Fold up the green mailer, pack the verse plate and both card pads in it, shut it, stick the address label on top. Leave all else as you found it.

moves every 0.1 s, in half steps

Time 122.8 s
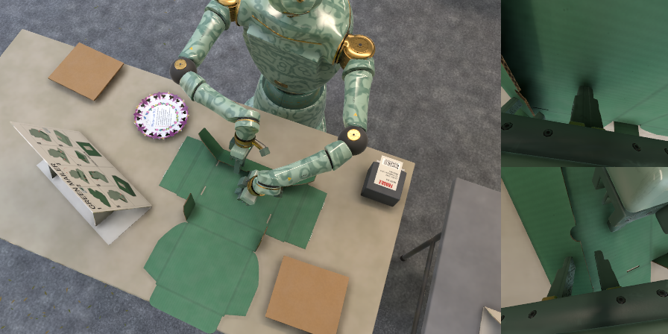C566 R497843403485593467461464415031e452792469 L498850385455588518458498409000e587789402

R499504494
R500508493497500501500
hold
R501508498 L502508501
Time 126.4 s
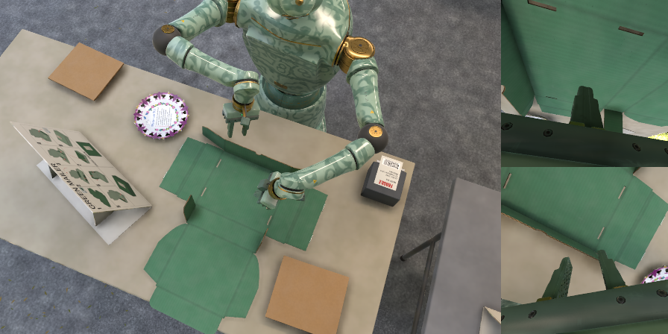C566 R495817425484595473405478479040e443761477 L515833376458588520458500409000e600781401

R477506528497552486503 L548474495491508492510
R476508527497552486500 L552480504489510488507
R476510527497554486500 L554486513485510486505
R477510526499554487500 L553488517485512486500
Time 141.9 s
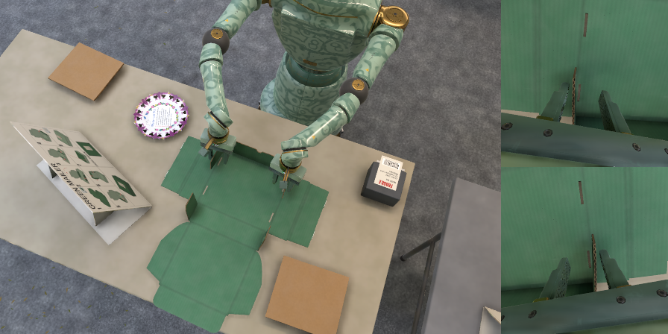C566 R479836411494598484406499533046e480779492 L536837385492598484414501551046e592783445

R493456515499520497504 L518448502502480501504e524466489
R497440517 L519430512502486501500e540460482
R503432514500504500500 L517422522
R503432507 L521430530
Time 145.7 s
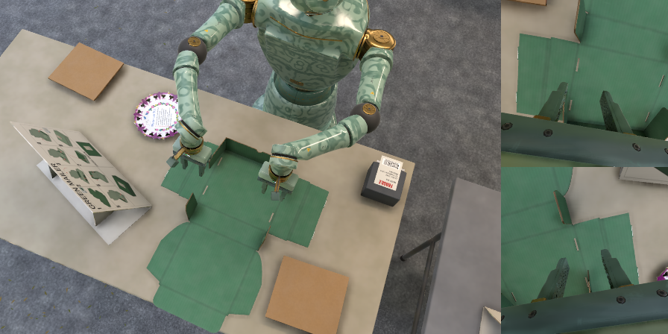C566 R460815390493598484410500543050e462767471 L526815368492598484410500544050e592771412

B514499499
B513499499
B512498499
B512498499
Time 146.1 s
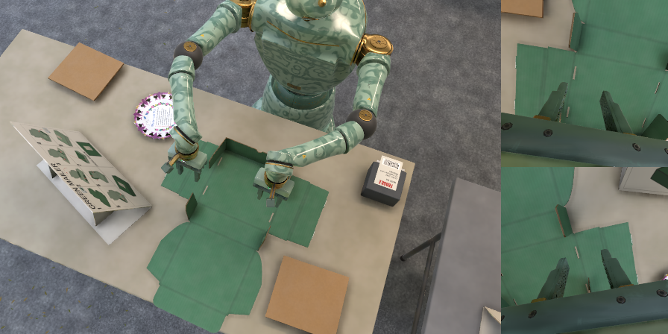C566 R457815386493598484410500544050e459767466 L522815363492598484410500544050e589771407

B511499499
B510499499
B509499499
B508499499
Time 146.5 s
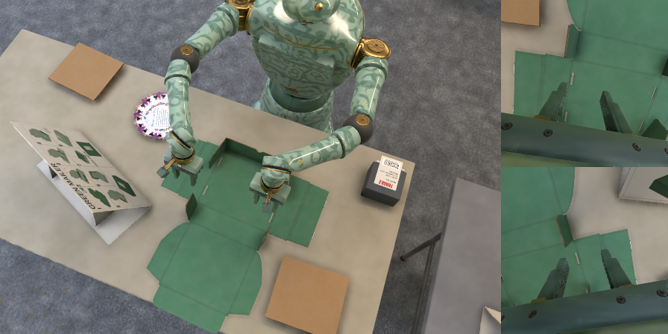C566 R454815382493598484410500544050e457766463 L519815359492598484410500544050e586771404

B507499499
B506499499
B505500499
B504500500
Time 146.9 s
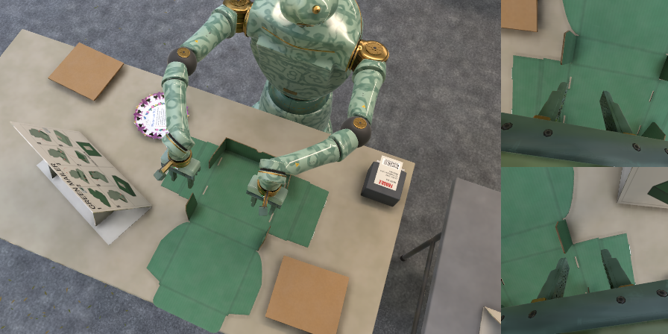C566 R452815380493598484410500544050e455767461 L518815358492598484411500545050e585771401

hold
hold
hold
hold
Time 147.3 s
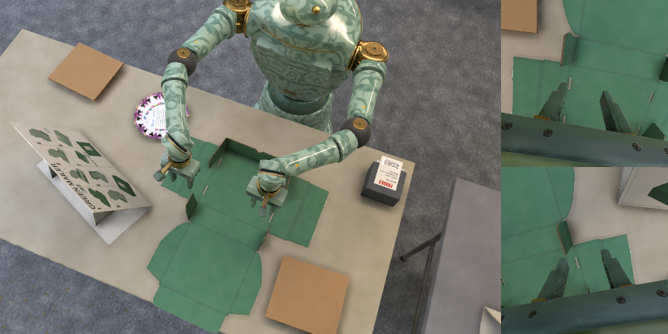C566 R452815380493598484410500544050e455766460 L517815357492598484410500545050e585771401

hold
R498506511501500498500 L513506501
R495514523502500497507 L531514500503500499507
R489530540505498496500 L555530499507498500500
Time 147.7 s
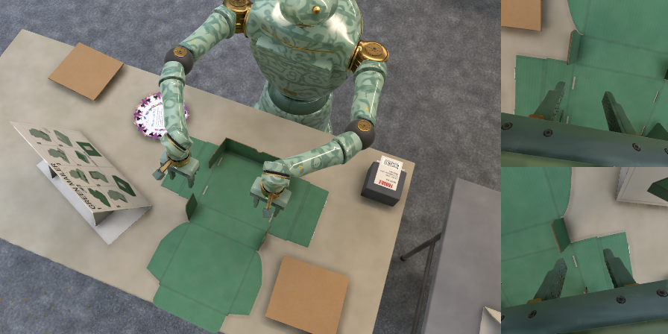C566 R451817383494599485410501544057e452767462 L522818357492599485410500545057e588772400

R483542553508498495512 L575542500510498499512
R481552564509498494500 L590550500511498498500
R482554566510498492511 L594552500511498498511
R479552567509496489500 L594552500514498497500
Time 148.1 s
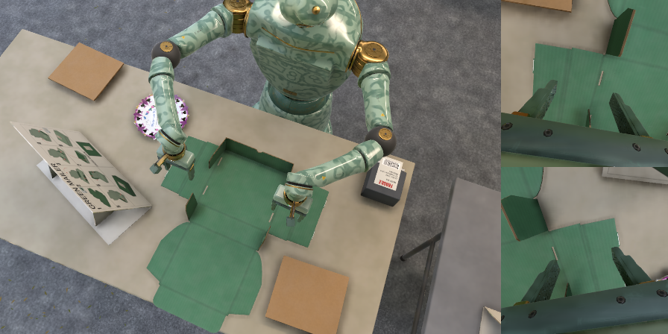C566 R447828395499600491410503542080e441771471 L540829357493600493410497543080e605777397

R480552565510496492500 L594552498514498497500
R482548562509498494500 L584548499511498498500
R486540553509498494500 L574540499508498498500
R488528537506498494500 L552526500506498499500
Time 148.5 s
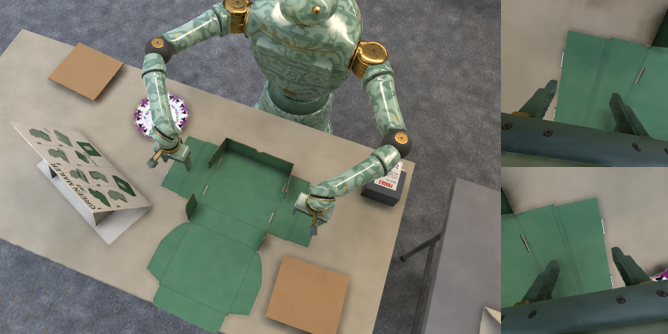C566 R443838407504600497409505541080e433776479 L557838357495600500409495541080e619783397

R492516523 L532516501506498499500
R497508512501500498500 L516508501
hold
hold
hold
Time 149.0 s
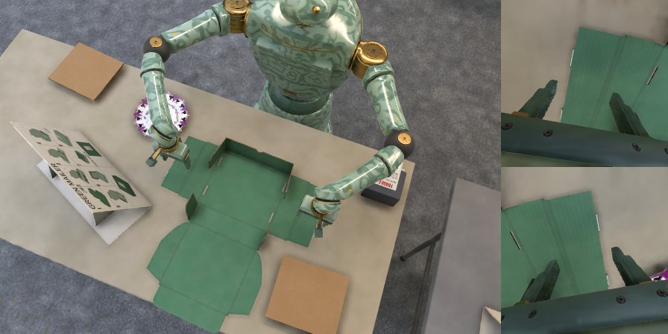C566 R443839409505600498409505541080e432777482 L560840357495600502409495541080e621784398

hold
hold
R500498500
R498498499
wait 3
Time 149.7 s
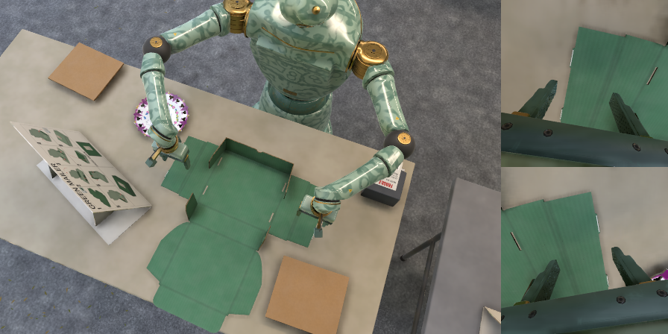C566 R442839409505600498409505541080e432777481 L560840357495600502409495541080e621784398

R502522504 L500524504
R506546506 L499546509
R507550504 L499550509
R505538503 L500538507
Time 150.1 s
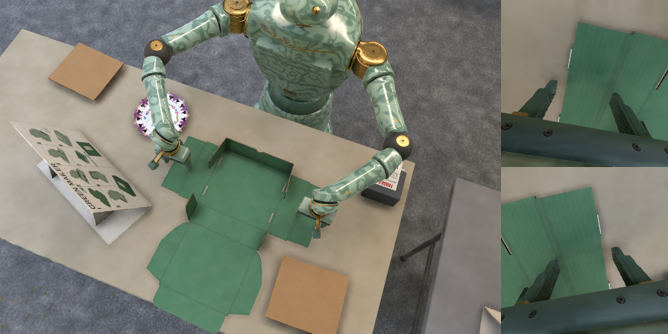C566 R443847409505600498409505541080e432781481 L559848358495600503409495541080e621788398

R503528502 L501528506
R504520500 L500520504
R509510496 L492512505
R516510494e506498490 L486510508
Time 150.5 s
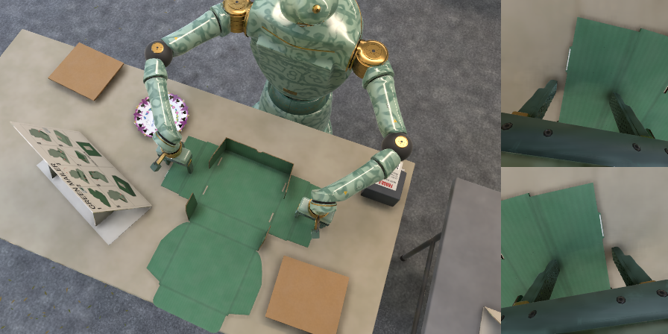C566 R444850410503600498409504541081e432783480 L559851358496600501409496541081e621790398

R523508491 L479510510
R525506490 L474506512502502504500
R520500491 L479500510
R510492495 L484492506
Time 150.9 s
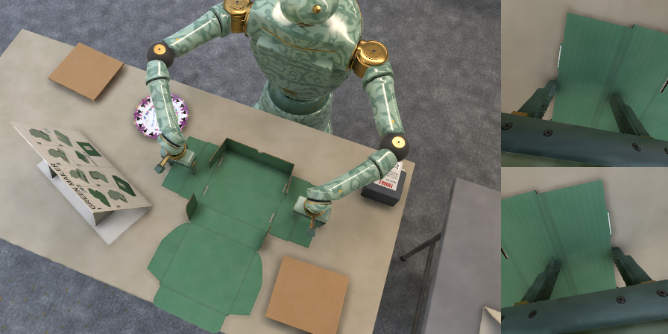C566 R446850408503600499409503541081e434781478 L557851359498600501409498541081e619790398

R510480495 L486480508
R515468495 L485468509
R519462496 L484462511
R521468492 L479466510
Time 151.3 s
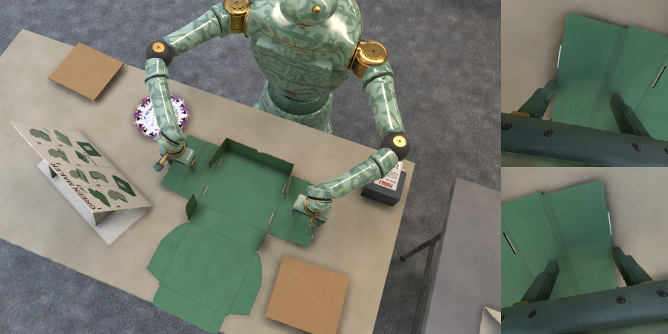C566 R447845408503600499409503541081e434779479 L557846359498600501409498541082e619787398

R519480493 L479480510
hold
hold
R512500496
R509504496 L491502506
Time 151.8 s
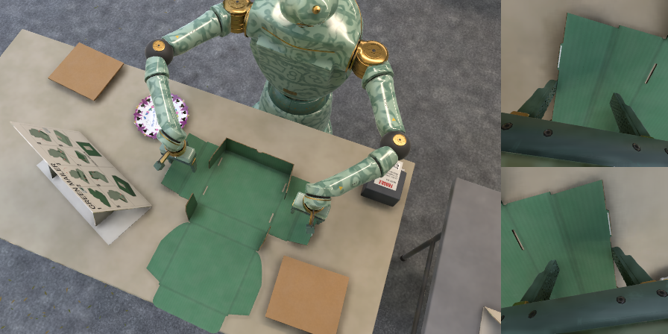C566 R447843408503600499409503541081e434778479 L556844360498600501409498541082e618786398

R495522504 L506520499
R482538510 L519538493
R485536509 L516536494
R492520505 L508520498
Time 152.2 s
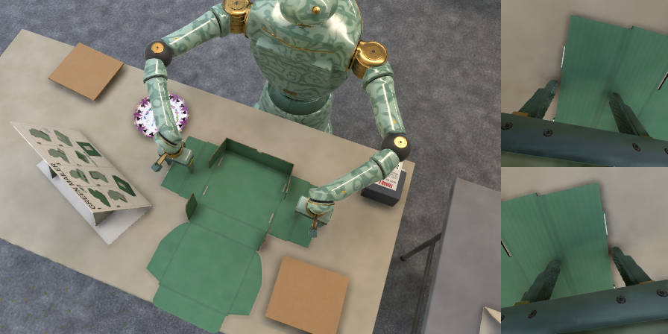C566 R445849409504600498409505541080e433781480 L558850359496600502409496541080e621789398

R501512503 L502512501
R502510501 L499510502
R511508498 L490508505
R519506493 L482506510
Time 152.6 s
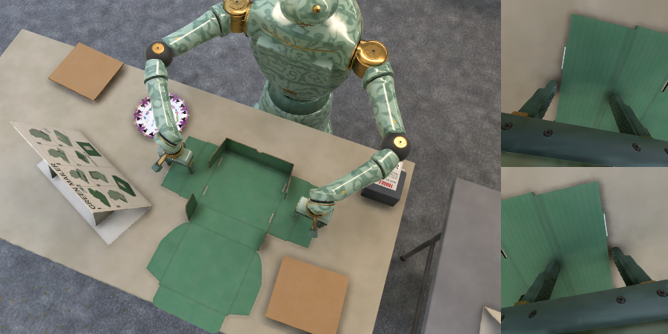C566 R445850409504600498409505541080e433782480 L558851359496600501409496541080e620790398

R520496491 L482496510
R513484494 L487484506
R512472496 L487472506
R517464496 L485464509
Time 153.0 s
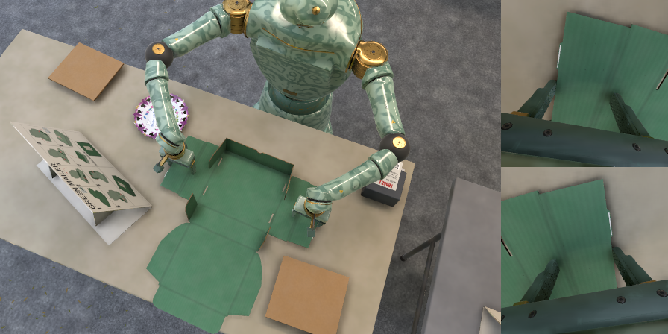C566 R446848408503600498409503541081e433781479 L557849359497600501409497541081e619788398

R520464494 L481464512
R524464492 L475462513
R532462487 L468462517
R538464484 L461464520
